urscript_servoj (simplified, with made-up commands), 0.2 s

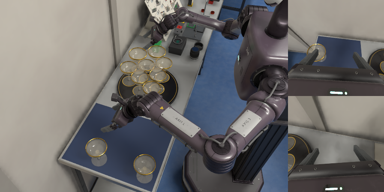R joints 2 42 13 89 -51 -30 -130, 581 -452 96, 69 5 -72, 7 -100 0, 110. L joints 83 55 -89 98 -45 -24 -70, 657 211 214, 68 -15 -72, -21 -98 0, 110. Torso joints 765. Camera 443 878 1178, 7 -64 -76, -99 -11 1
right: servoj([0.0343, 0.7343, 0.2242, 1.5449, -0.8867, -0.5312, -2.2629])
right: rq_move(0)
left: servoj([1.4527, 0.9565, -1.5536, 1.7081, -0.7856, -0.4238, -1.2265])
left: rq_move(0)
set_torso([0.765])

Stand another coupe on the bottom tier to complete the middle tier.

left: servoj([1.3963, 0.9957, -1.5748, 1.6110, -0.6636, -0.3531, -1.3442])
